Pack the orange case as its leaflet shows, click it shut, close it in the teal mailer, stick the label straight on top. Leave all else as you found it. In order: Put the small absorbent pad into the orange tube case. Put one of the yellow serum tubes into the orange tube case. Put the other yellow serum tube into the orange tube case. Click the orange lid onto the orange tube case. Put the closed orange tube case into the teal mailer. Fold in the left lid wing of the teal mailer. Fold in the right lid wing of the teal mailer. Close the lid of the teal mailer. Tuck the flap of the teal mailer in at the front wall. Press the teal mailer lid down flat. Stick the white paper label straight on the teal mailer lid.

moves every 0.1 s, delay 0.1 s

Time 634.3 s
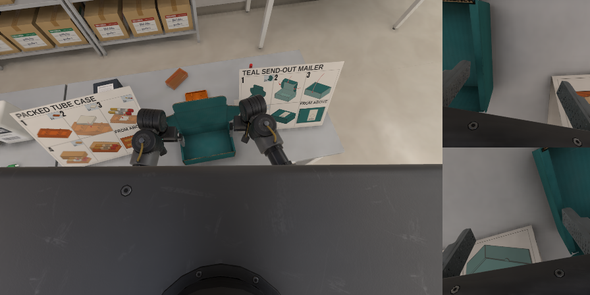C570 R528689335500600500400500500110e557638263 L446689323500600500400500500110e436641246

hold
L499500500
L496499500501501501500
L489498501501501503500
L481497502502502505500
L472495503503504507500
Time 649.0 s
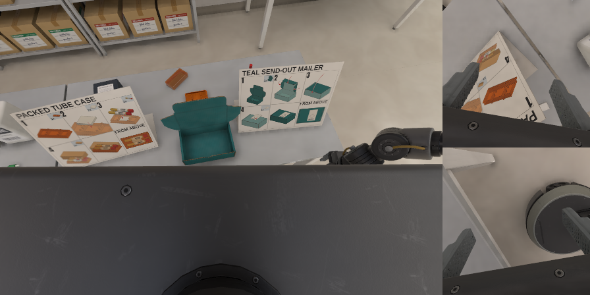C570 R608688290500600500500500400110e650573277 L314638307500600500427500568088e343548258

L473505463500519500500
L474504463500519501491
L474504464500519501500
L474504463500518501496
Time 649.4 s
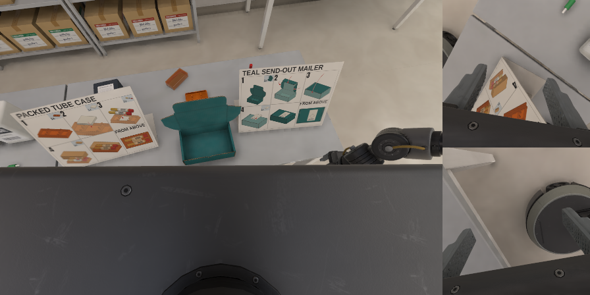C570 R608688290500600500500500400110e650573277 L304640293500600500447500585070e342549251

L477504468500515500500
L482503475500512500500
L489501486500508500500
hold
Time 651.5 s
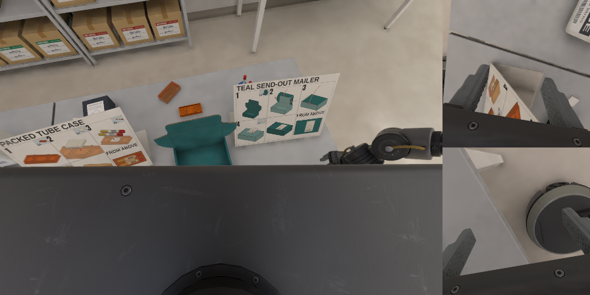C570 R608688290500600500500500400110e650573274 L294642279500600500469500595066e342550243

R501498499 L501498499 B564499480
B559499481
R500500499 L500500498 B551499484
B540499488
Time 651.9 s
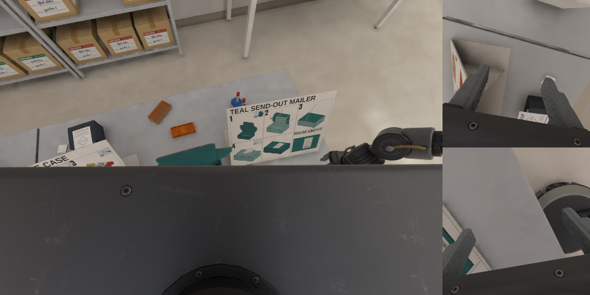C570 R608688290500600500500500400110e650573274 L294641279500600500468500595066e341550243

B526500492
L500499496 B511500496
B497500489
B487500472
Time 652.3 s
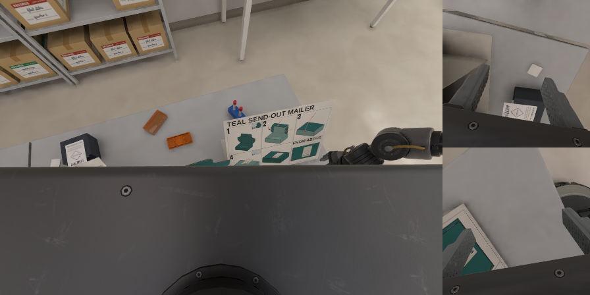C570 R608689289500600499500499400110e650573275 L294642278500600499468500595066e341550245

R501498496 L501497498 B479501453
R502499498 L502497502 B474501441
L503497504 B473501440
B477501449
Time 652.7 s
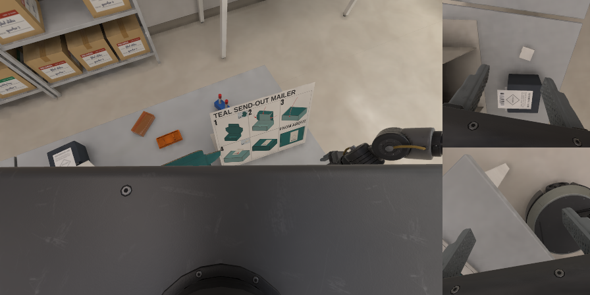C570 R608688290500600500500500400110e649573281 L294641280500600500469500595066e341550245

B483500463
L498502499
R498501503 L497504499
R498502504
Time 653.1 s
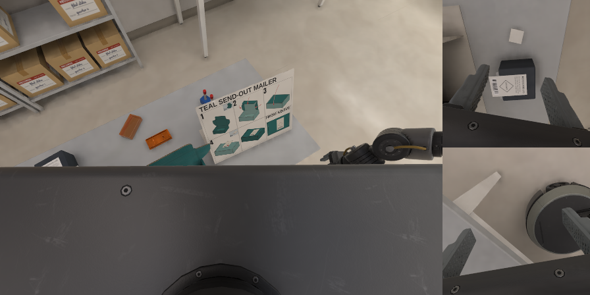C570 R608688290500600501500501400110e650573277 L294641280500600500468500595066e341550249

hold
hold
hold
hold
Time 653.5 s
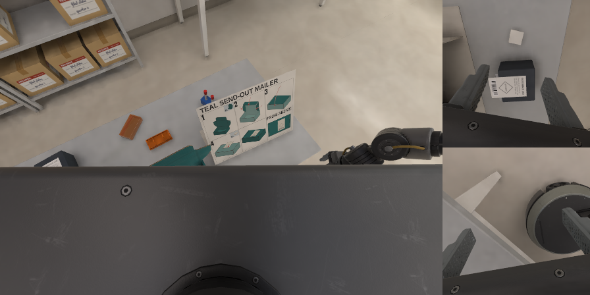C570 R608689290500600500500500400110e650573276 L294642279500600500468500595066e342550247

hold
hold
hold
hold
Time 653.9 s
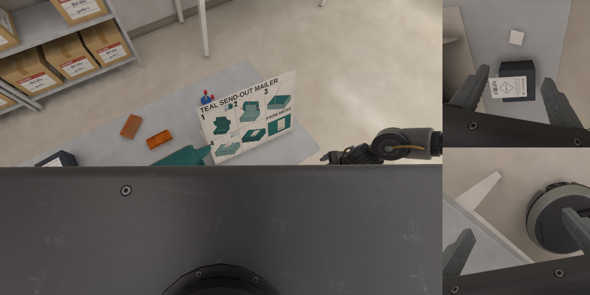C570 R608688290500600500500500400110e650573277 L294642279500600500468500595066e342550247

hold
R500504499e500504500 L500504499e500504500
R500511500e500511500 L500511500e500511500
R500520500e500519500 L500520500e500519500
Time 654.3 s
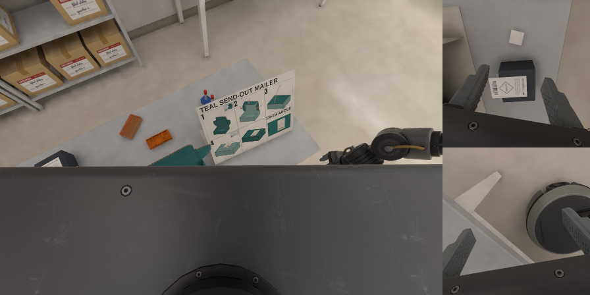C570 R608689290500600500500500400110e650573277 L294642279500600500468500595066e341549248

R500526501e499525501 L500526501e500523501
R500529500e498527501 L500529500e500525502
R500527500e499526501 L500527500e500525501
R500525500e500525500 L500525499e500524500
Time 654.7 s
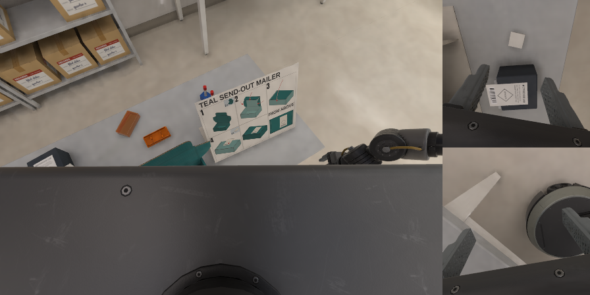C570 R608690290500600500500500400110e650573277 L294644279500600500469500595066e342549248

R500522500e501523499 L500522500e500523499
R500523500e500523499 L500523500e500523499
R500522500e500522500 L500522500e500523499
R500523500e500523500 L500523499e500523500
